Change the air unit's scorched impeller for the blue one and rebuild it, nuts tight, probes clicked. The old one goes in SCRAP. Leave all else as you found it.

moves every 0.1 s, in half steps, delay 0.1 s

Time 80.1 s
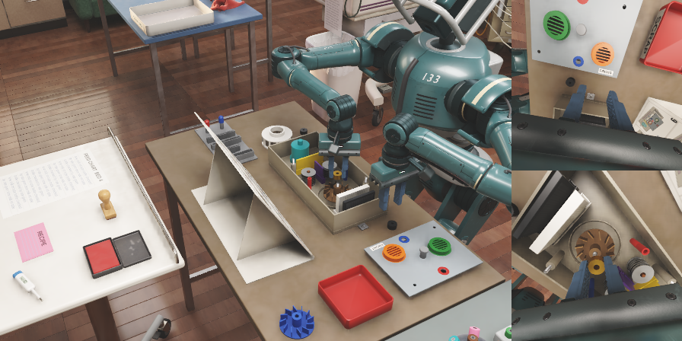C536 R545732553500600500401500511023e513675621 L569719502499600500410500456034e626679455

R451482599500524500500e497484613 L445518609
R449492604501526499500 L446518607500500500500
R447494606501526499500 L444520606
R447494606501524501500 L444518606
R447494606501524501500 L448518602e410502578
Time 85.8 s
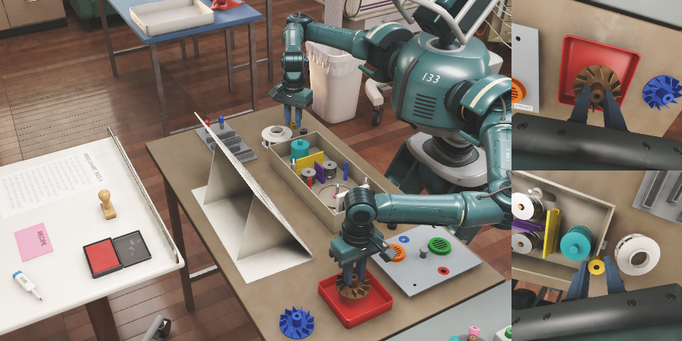C536 R518725607500600500417500555023e528673682 L542737457500600500410500456021e618685457

hold
L501520499
L504540496
L504552496
L503548497
L503536500
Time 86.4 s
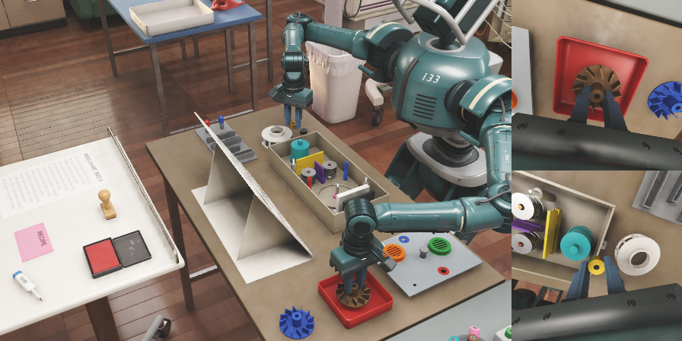C536 R518725607500600500416500555023e528673682 L543745456500600500410500456021e618687458

L501522499
L500510500
hold
hold
L499502499
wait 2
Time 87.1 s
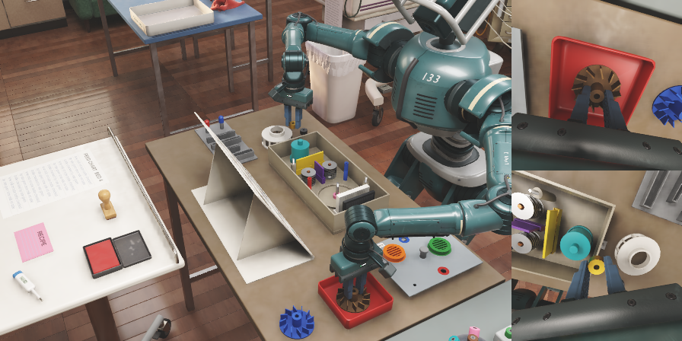C536 R518725608500600500417500555023e528673682 L543748456500600500410500456021e618689458

hold
L500500500
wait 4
L500500500500500500512
hold
hold
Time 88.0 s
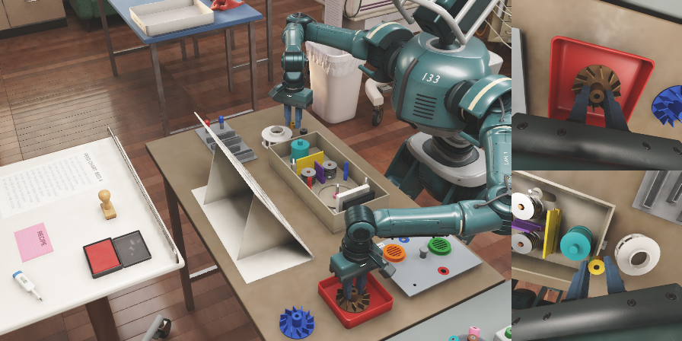C536 R518725607500600500417500555023e528673682 L543748456500600500410500456028e618689458

hold
L500492500
L500474500
L504452490
L508430470
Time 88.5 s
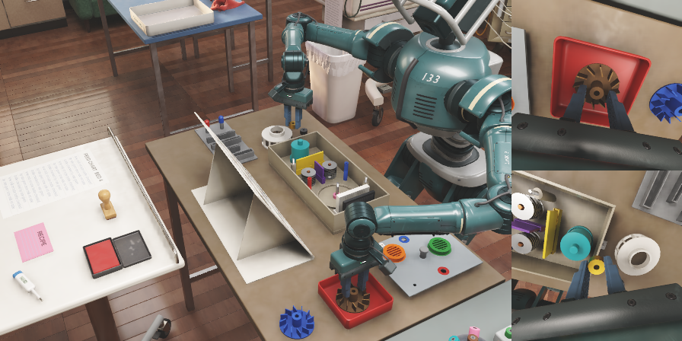C536 R518725607500600500417500555023e528673682 L543745456500600500410500456033e618688458

L514420443500500500505
L519422423
L522430410
L524434405
L522438404
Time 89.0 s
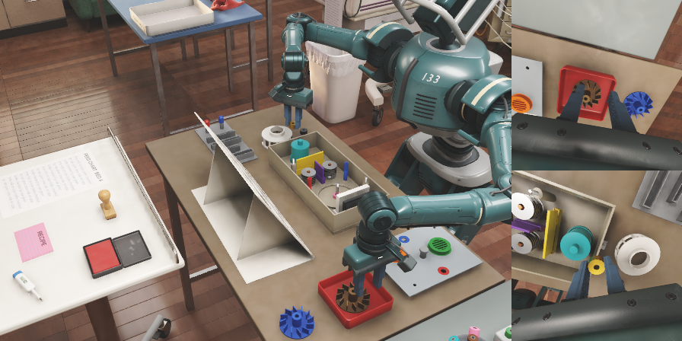C536 R518725607500600500417500555023e528673682 L547725438500600500410500456038e620680456

L522442407
L519458420
L514482443
L508502467
L503504484
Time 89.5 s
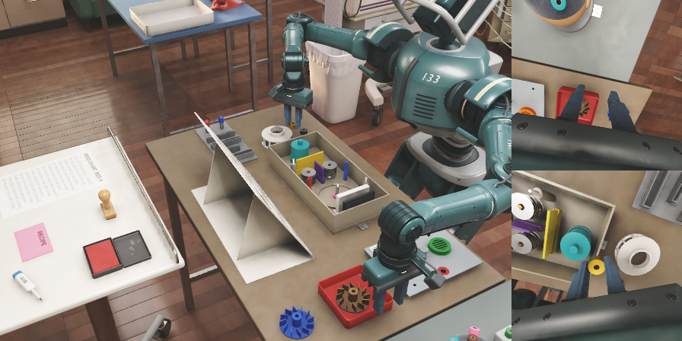C536 R518725607500600500417500555023e528673682 L552714418500600500410500456038e615674458

L501502496500500500500
hold
L499500501
B499501496
B497506485
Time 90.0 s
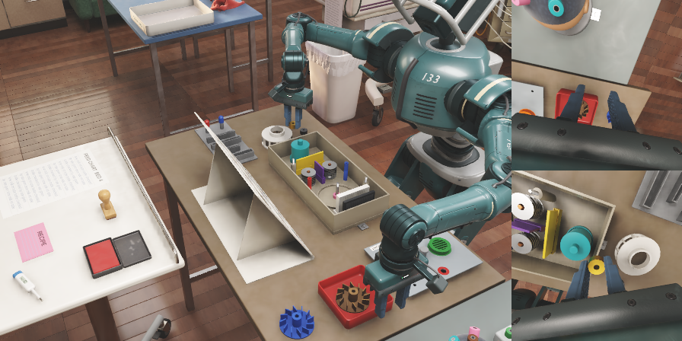C536 R518725607500600500417500555023e528673682 L553715417500600500410500456038e614674458

B494512469
B491518454
B488523442
B487526433
B487528430
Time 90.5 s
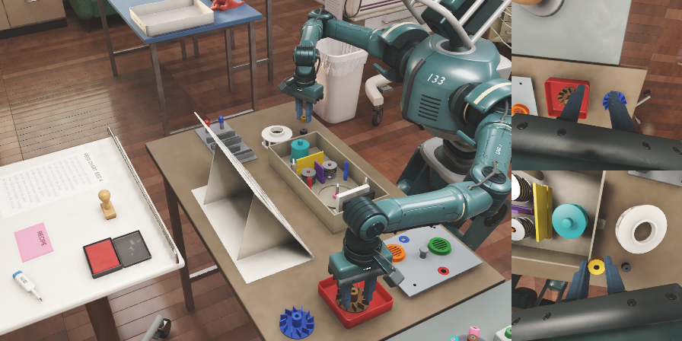C536 R530725618500600500426500567023e546673688 L535715424500600500405500470038e604674456

B487527430
L499500499 B487526434
B489522443
B491517456
B495511471
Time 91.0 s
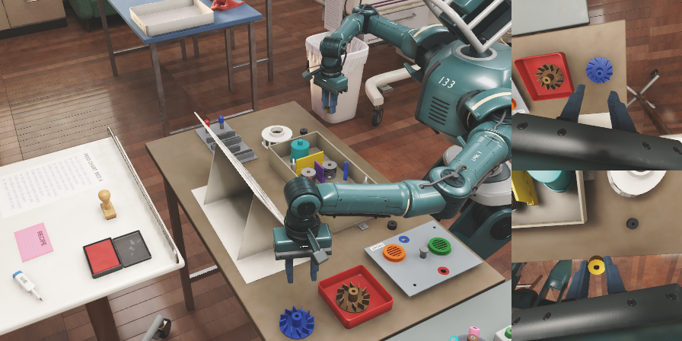C536 R551724629500600500444500583023e585673695 L510715440500600500400500494038e583674455

B498505487
hold
hold
hold
hold
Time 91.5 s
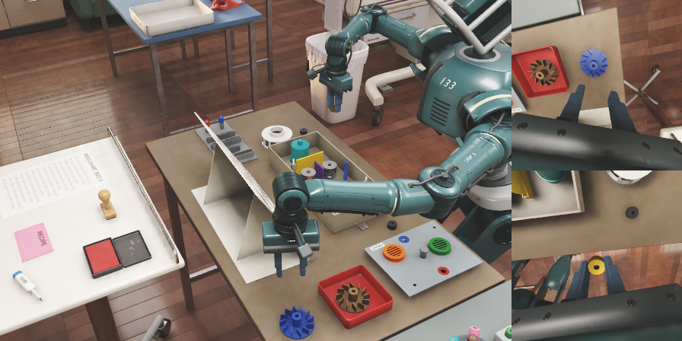C536 R554725631500600500447500585023e593673695 L506715443500600500400500497038e579674455

L504524496
L510550492
L512564489
L512566489
L510568492
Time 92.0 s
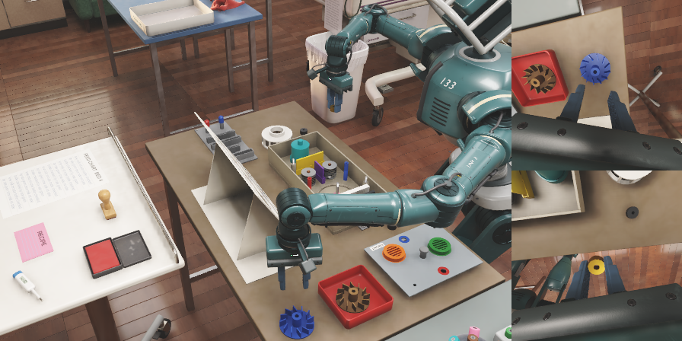C536 R554725631500600500447500585023e593673695 L508725441500600500400500497038e581677453

L506570497
L501570499
L501570499
L501564499
L500552500
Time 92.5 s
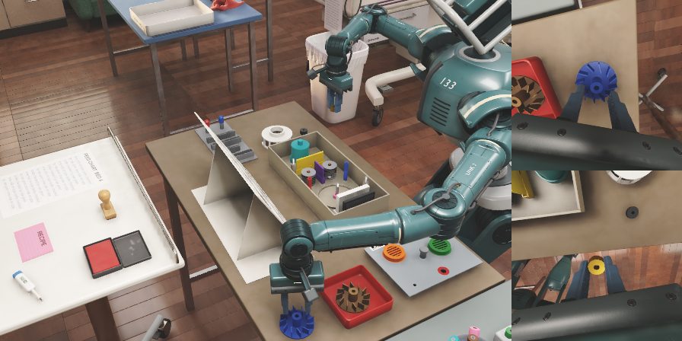C536 R554725631500600500447500585023e593673695 L509744440500600500400500497038e583685452

L500530500
L500510500
hold
L500500500500500500462
hold
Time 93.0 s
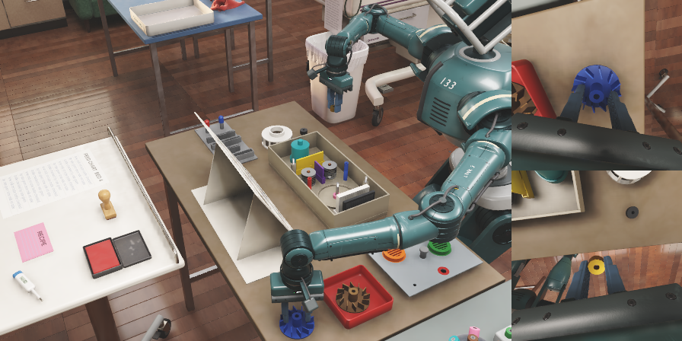C536 R554725631500600500447500585023e593673695 L509749440500600500400500497036e583688453

hold
hold
hold
hold
L503470506
L508440512
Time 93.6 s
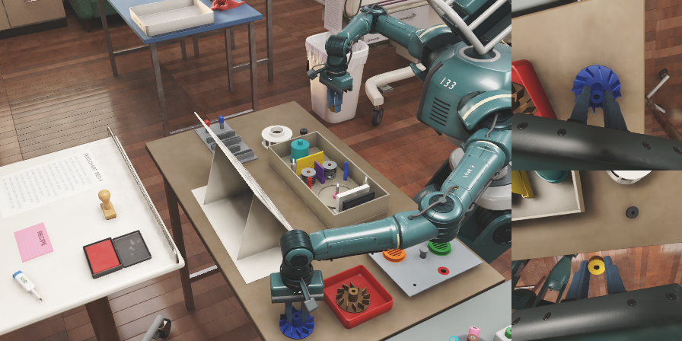C536 R554725631500600500447500585023e593673695 L509749440500600500400500497021e583688453

L523420537
L537418566
L550432588500500500500
L557454601
L562472607
